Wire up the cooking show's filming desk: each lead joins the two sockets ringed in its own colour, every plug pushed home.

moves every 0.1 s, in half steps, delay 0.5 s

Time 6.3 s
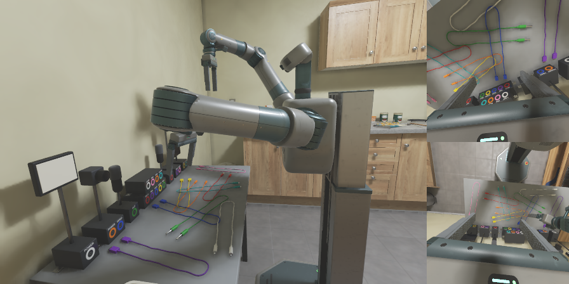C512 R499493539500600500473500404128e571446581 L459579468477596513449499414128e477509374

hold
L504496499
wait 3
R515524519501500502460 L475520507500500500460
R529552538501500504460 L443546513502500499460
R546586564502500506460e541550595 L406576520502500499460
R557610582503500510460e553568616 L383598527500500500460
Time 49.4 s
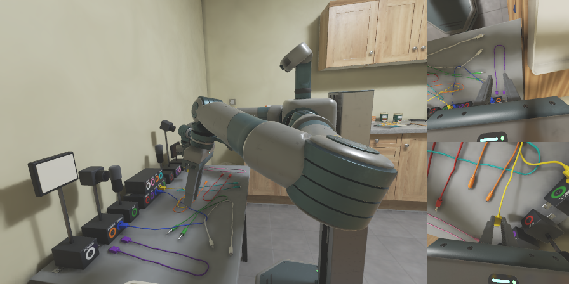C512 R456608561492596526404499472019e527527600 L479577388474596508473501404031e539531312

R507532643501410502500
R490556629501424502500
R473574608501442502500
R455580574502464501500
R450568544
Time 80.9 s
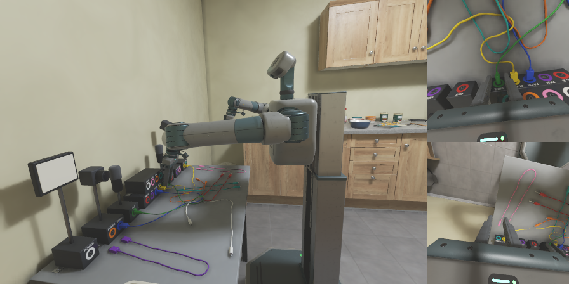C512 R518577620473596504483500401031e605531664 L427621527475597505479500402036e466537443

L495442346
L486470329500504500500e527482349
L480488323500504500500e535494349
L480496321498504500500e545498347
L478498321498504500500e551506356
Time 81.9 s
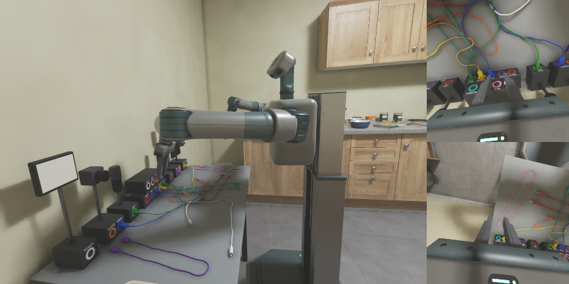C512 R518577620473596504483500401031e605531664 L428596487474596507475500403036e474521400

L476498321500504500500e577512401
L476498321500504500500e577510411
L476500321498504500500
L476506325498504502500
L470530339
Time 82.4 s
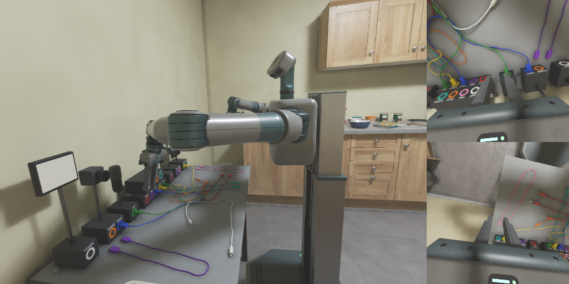C512 R518576620473596504483500401031e605531664 L423596453474596508472500404036e488523374

L467558361500502502500
L467576403500502500500
L472578445
L483556477
L492532494
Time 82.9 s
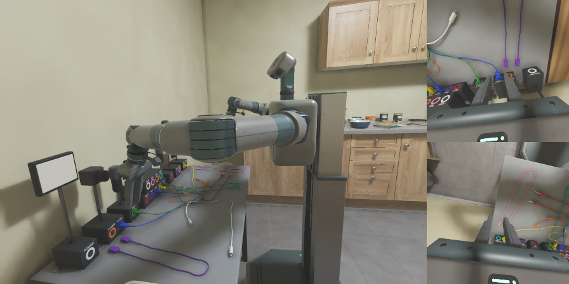C512 R518577620473596504483500401031e605532664 L418596419474596508469500405036e503526358

hold
hold
hold
hold
hold
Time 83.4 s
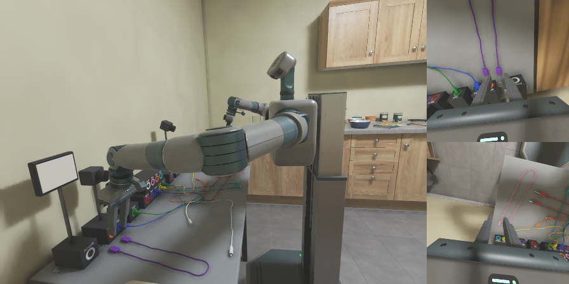C512 R518576620473596505483500401031e605532664 L413608404475596509468501405036e504532357

hold
L502496502
hold
hold
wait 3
L498526500500506500500
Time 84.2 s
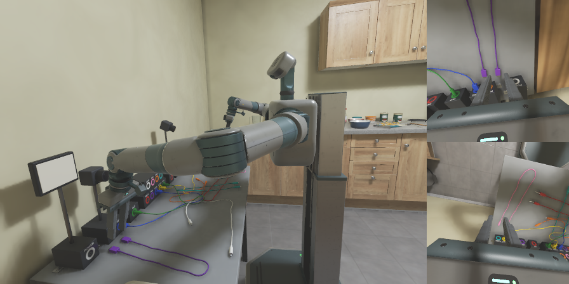C512 R518576620473596504483500401031e605532664 L412610404474596509468500405036e504532357

L494554502500512502500e490516510
L490576504
L486578506
L486568506
L488556504
L492540504
L494528502500500500500
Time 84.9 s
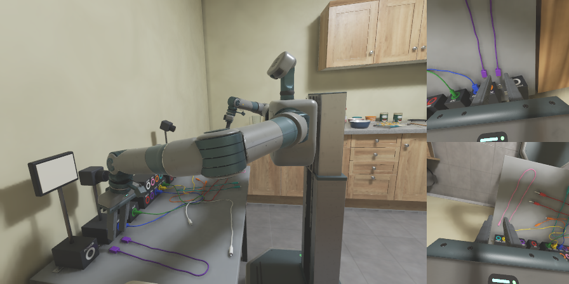C512 R518576620473596504483500401031e605531664 L412614404474596510465500406036e503534358

hold
hold
hold
hold
L502498500500500500464
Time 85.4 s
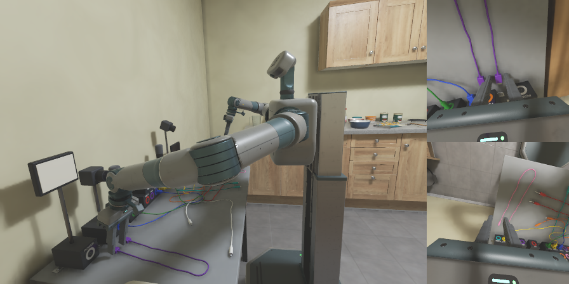C512 R518576620473596504483500401031e605531664 L409626405474596510463500407036e500539361

hold
hold
hold
hold
hold
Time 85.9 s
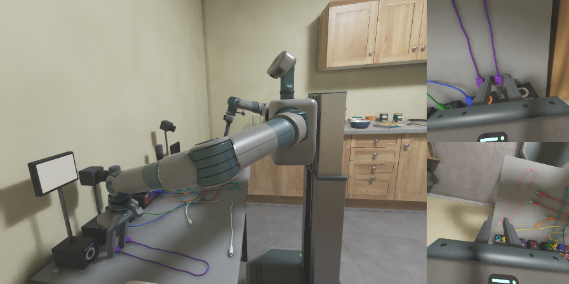C512 R518576620473596504483500401031e605531664 L408628405474596510463500407028e499539362

L502492500
L502462500
L502424498
L500380500500498500500
L504350504500496500500e508442492
L509336524500494500500e506434496
L518344551500494500500e498432506
L533382593500494500500e483448519
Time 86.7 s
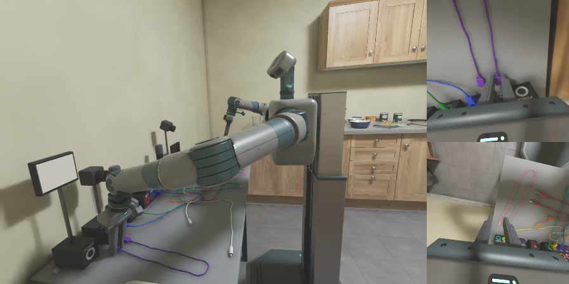C512 R518576620473596504483500401031e605531664 L408624405474596510463500407019e500538361

L544426628500494498500
L551468654500494498500
L554494666500492498500
L556508670500492500500
L558512672500492500500e435488580
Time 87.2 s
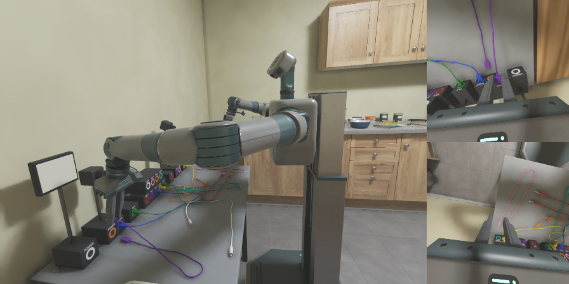C512 R518576620473596505483500401031e605531664 L410596411473596509466500406019e501526360

L558514672502492500500e433486590
L558514672502492500500
L558516670
L556520670500494500500
L548538664500494500500
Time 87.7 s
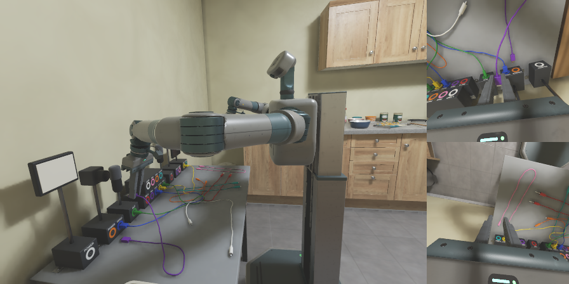C512 R518576620473596505483500401031e605531664 L420593443473596507471499404019e491523371

L535562651500494500500
L510596614502494500500
L485622576e467568581
L467620539
L457598519
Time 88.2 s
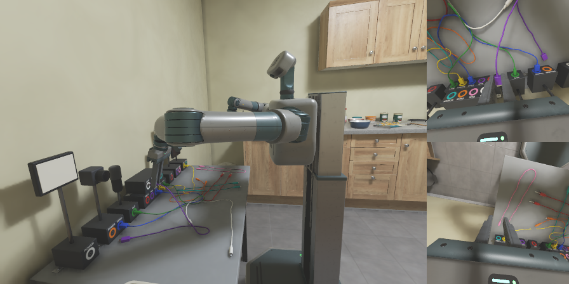C512 R518577620473596505483500401031e605531664 L430597476473596506476499403019e477522392

L466560507
hold
hold
hold
hold
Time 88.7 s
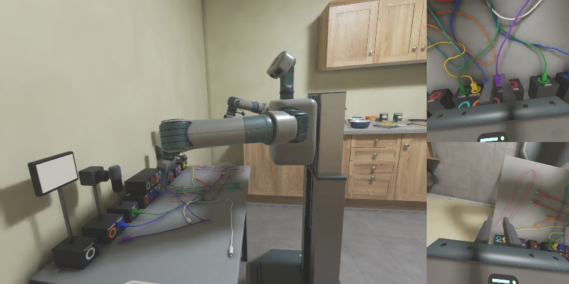C512 R518577620473596504483500401031e605531664 L429616492474596505479500402019e471531408

hold
hold
hold
L502498496
hold
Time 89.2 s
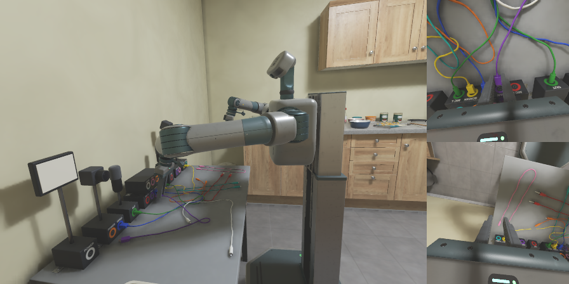C512 R518577620473596504483500401031e605531664 L426621493473596506478500402019e470535410

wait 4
L492498500
L484500501500498500500
L478500503
L474500505
L464498507
L454496508
L458498507
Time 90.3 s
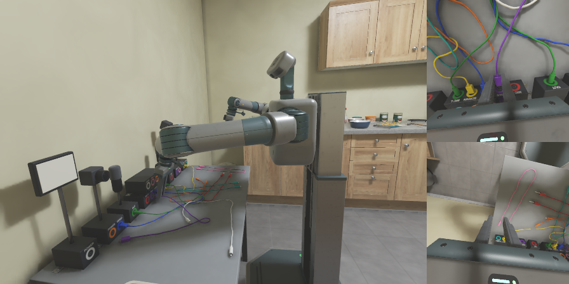C512 R518577620473596504483500401031e605531664 L425621492473596506479500402019e470535410

L466498505502500504500
L480500501
L490500500
L498500498
L502500498
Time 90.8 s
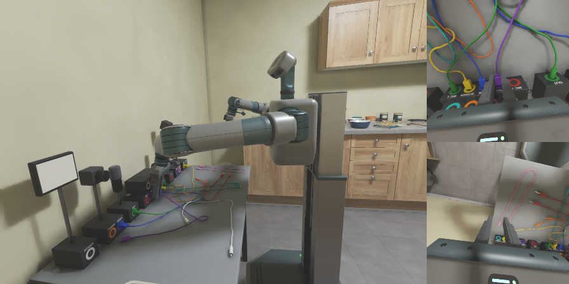C512 R519576620473596504483500401031e605531664 L420621493475597505479500402019e469536414

L504498498
L502498498
hold
hold
L502498498500500500517
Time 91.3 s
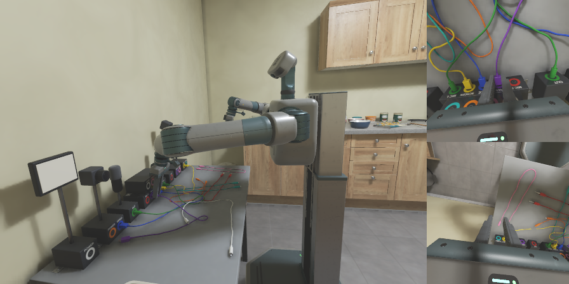C512 R518577620473596504483500401031e604531664 L420621493474596505479500402019e469536413

hold
L502498498
hold
L508480498
L516448495
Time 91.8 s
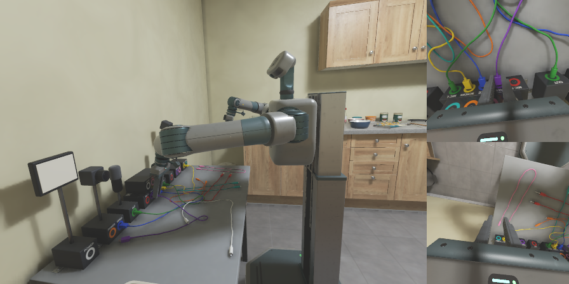C512 R518577620473596504483500401031e605531664 L420621493473596506479500402036e469536413

L527406483502496500500
L533374463500488500500
L532370429500482500500
L524392391500476500500e535434413
L511428354500472500500
L498462330500468500500
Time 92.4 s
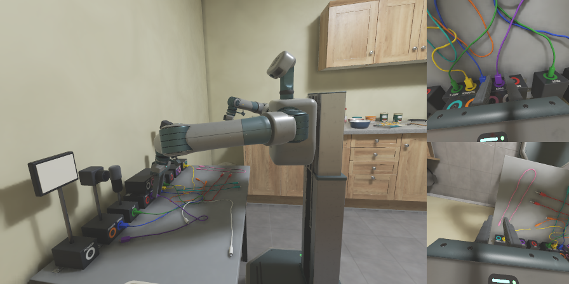C512 R518577620473596504483500401031e605531664 L422616493473596505479500402036e470533411

L492482320500466498500
L488492317500466498500
L486496317500466498500
L486502317500468500500e567508402
L482518325498468500500
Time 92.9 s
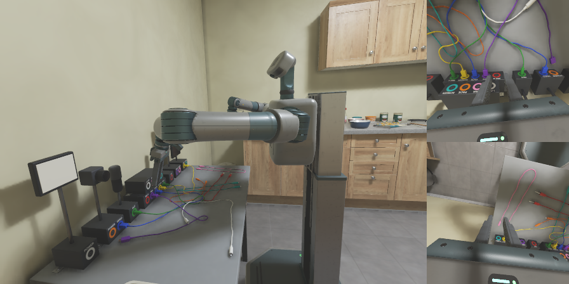C512 R518577620473596504483500401031e605531664 L426597476472596502493500400036e475522398

L478544337498472500500
L474568369498476500500
L473580411
L478568451500490500500
L487544480
